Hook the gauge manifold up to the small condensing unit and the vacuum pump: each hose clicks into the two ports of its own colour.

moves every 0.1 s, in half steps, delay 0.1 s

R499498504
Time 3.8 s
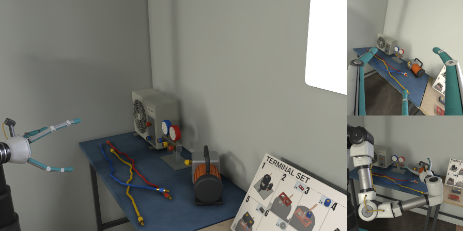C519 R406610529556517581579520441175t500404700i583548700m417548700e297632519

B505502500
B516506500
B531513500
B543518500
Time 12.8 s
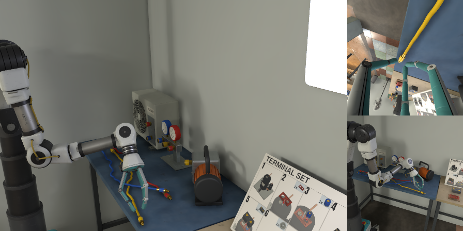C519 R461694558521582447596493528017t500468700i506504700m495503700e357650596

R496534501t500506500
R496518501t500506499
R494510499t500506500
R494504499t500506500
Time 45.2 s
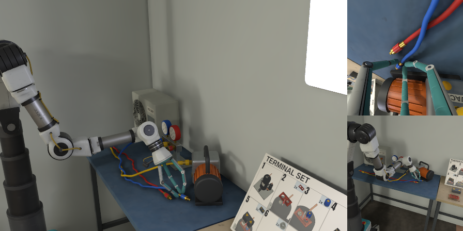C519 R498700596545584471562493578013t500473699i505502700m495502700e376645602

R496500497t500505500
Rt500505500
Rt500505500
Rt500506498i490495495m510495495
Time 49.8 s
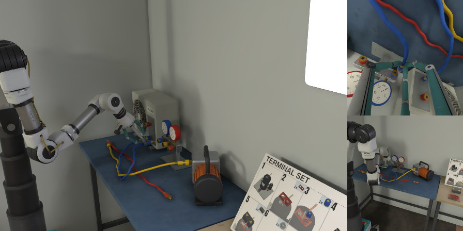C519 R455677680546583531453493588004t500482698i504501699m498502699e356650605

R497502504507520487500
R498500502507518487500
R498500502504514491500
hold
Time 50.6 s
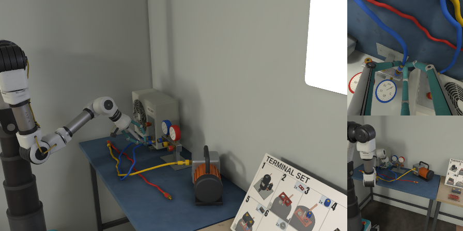C519 R456677680557577528465493593004t500482698i504501699m498502699e348651606

hold
R500498502
R501496504
R505496505
R509498508
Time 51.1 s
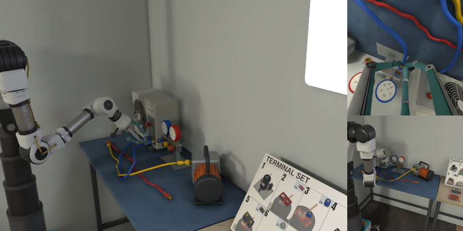C519 R456677680558577528465493593004t500482698i504501699m498502699e348651606

R511500508
R511500508
R511500508
R511498506500500500500
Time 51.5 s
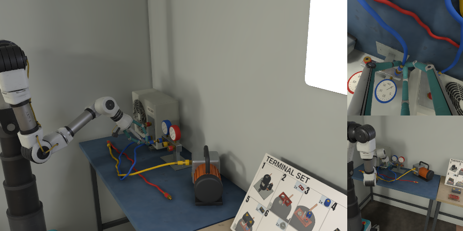C519 R458677681558577528465493593004t500482698i504501699m498502699e350651607

R511496506500498502500
R511494506
R513492509
R514494511
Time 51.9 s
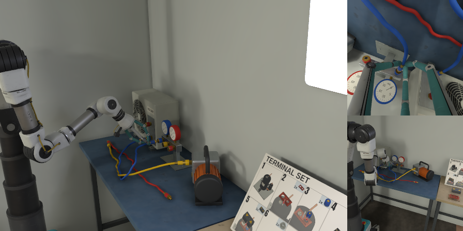C519 R459677682557578528464493593004t500482698i505500699m499502698e352650608

R518492514
R516494513m539477474
R518492514
R519494516
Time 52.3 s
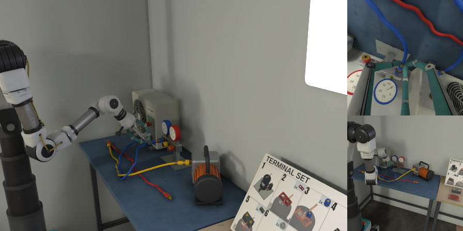C519 R461677683556578527464493593004t500481698i506499699m501501698e354650609

R521494518
R521494518m534478477
R521490520m531478478
R520488524i456487474m526479481
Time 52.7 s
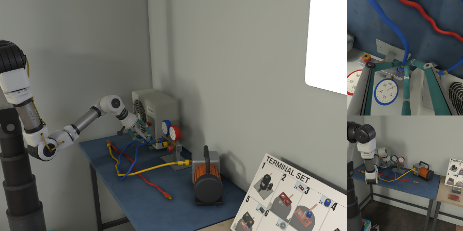C519 R463677683556578526465493594012t500484696i506491698m510500694e356649610

R499500504500500500500
hold
hold
hold
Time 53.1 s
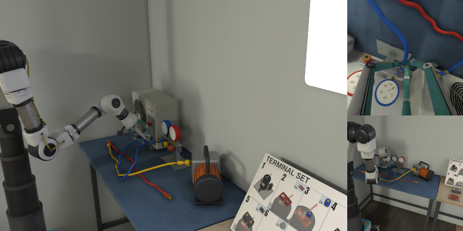C519 R463678683556579525467493594012t500485696i506490698m511500693e356649611

hold
hold
Rt500521493i461491479m520481485
Rt500487501i503516501m482503505
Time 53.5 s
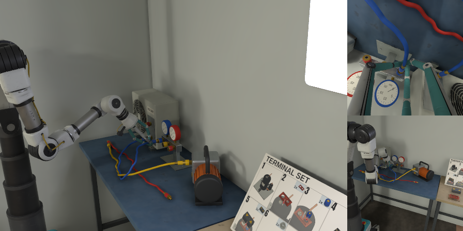C519 R463678682556579525466494594013t500486695i506490698m512501693e356649611

Rt500483503m481499506
Rt500481503m481500505
Rt500485503i502512502m487501503
Ri500503500m489503501
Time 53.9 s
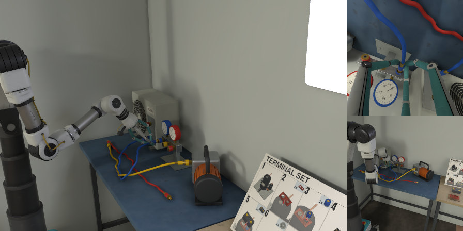C519 R463678684556579526466493594016t500471698i509503699m498503699e356649611

Rt500496501m485504502
Ri500499500m486503501
Rm497500500
Rm505499499
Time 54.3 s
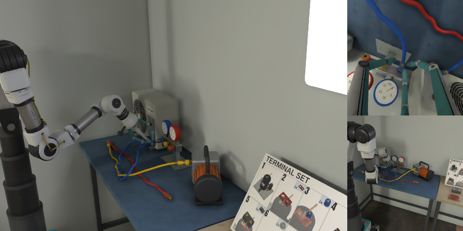C519 R463678683556579526465493594032t500463699i509506699m483507700e356649610

Rm509498499
hold
hold
Rm503498500
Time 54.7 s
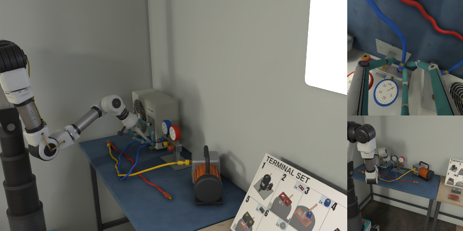C519 R463678683556579526465493594027t500463699i509506700m490506700e356649610

Rm504497500
Rm505497500
Rm505497499
R498498500m503497499
Rm500497499
R498498498m497497498
Rm495498498
Rm493498498
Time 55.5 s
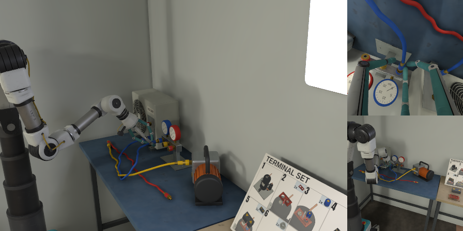C519 R463678683556579526465493594026t500463699i509506700m492505699e356649610

Rm493498500
Rm495498502
R496496499497498504500t500505500i496497500m497503502
R494496501496492509500
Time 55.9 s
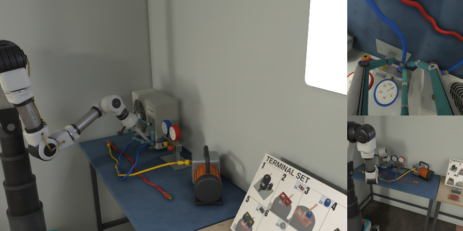C519 R463678683556579526465493594030t500463699i509506700m486506699e356649610

R492494498493486517500t500505500i495497500
R491492496489480524500t500505500i496497500
R489490494489478526500t500505500
R489492492489480524500t500505500
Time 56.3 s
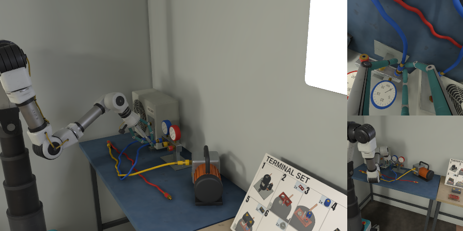C519 R461678682544586527458494590020t500471699i503502700m485509700e363648611

R491492492490484519500t500505500
R496494491493490513500t500504500
R497496493497494507500t500505500
Rt500504500
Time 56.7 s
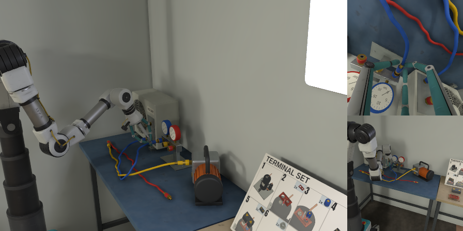C519 R460677681535590526452493587017t500476699i503501700m485509700e367647612

Rt500504500
Rt500504500
Rt500505500
Rt500506498i490494496m509495497
Rt500518493i475485486m525486489
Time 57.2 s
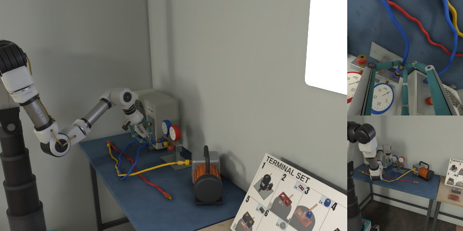C519 R460677681534590526451493587014t500481700i503502700m485509700e368646612

Rt500531486i461477475m539478479
Rt500533486i460476473m536479479
hold
Rt500527489i464479476m529483484
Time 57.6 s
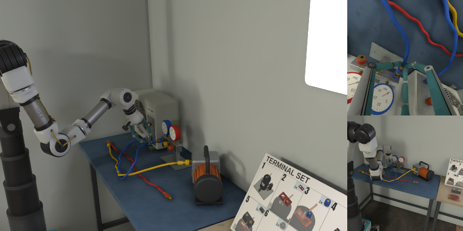C519 R460678681534590526451493587002t500484698i500500699m495504696e368647612

Rt500521493i471483483m521487490
R495494503
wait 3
R497494504
R499496506
R500496510t500523491i469482481m524486488
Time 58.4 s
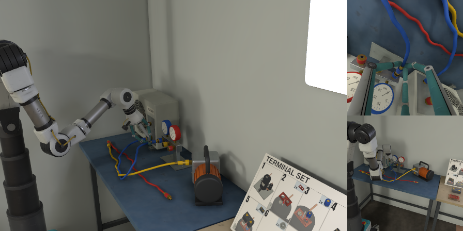C519 R460677681534590526451493587002t500484698i500500699m495504696e368646612

R504496511t500526490i465480478m527484485
R508496514t500530488i462478474m531481482
R512496512t500531487i460477473m533480481
R515494515
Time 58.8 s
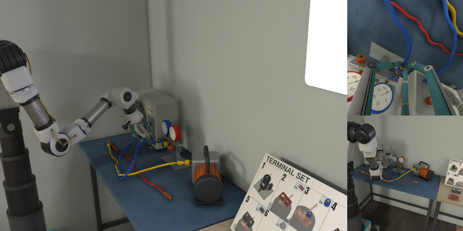C519 R460677681533591526452493587001t500485697i500500699m495503696e369646613

R517494516
R519486516
R517480518t500526489i460484474
R519480520
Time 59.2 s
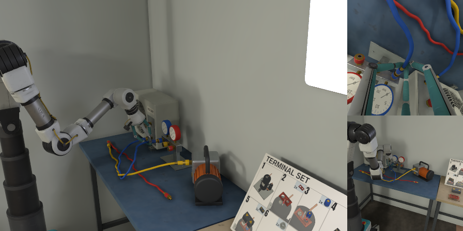C519 R462679682533591525452493587001t500490696i500493698m503502694e370646614

R523480521t500491504i500506502m492499506
R523476521i502506502m488495507
R496496499500500500500m489495506
R483508491m500493501
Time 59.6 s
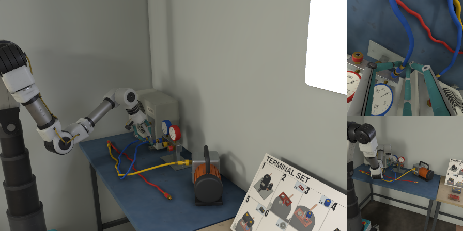C519 R464678685533591526452493587008t500480700i502496700m501507699e372645615

Rt500516495i481493491m516488491
Rt500527490i467485481m531479481
Rt500534485i459482472m539474471
Ri463484475m535474474
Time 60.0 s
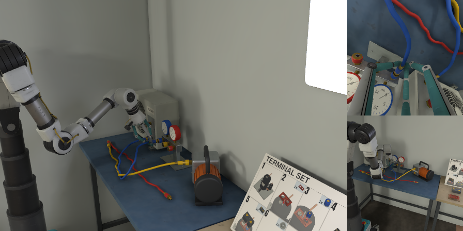C519 R462680683532592525452493587006t500485698i496492697m502504699e371645614

Rt500527488i471486479m525476479
Rt500486502i513509505m480499506
Rt500483503i512509505m481499506
Rt500482504i512510505m481499506
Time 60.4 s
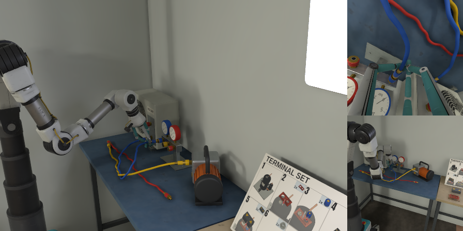C519 R461682683530592525452492587017t500492695i485489692m518501692e370646614

Rt500482502i512511504m484502503
Rt500486501i512511503m487500502
Ri511511503
Rt500496501i512508503
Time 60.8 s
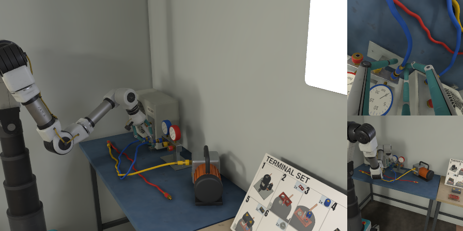C519 R462679683532591525452493587017t500466699i501500697m492507699e371645614

Ri506503501
Ri503500501
Ri499499500
Ri499499500
hold
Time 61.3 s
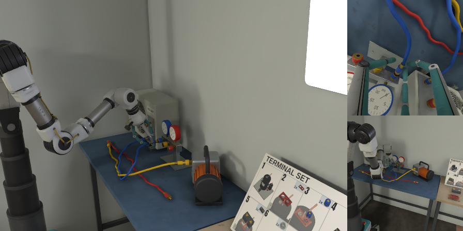C519 R462679683532591525452493587028t500462699i510506700m490506699e371645614

hold
hold
hold
hold
R498500500
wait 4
R492494498501500496500
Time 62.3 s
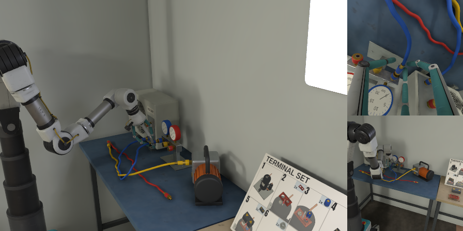C519 R462680683532591525452493587028t500462699i510506700m490506699e371645614

R488490498503498494500
R483486495504498491500
R483482493506496489500
R483486491
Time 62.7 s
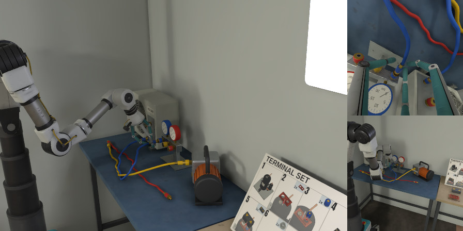C519 R461678683534590527451493587028t500462699i510506700m490506699e369646612

R489488492503498493500
R493492497
hold
hold
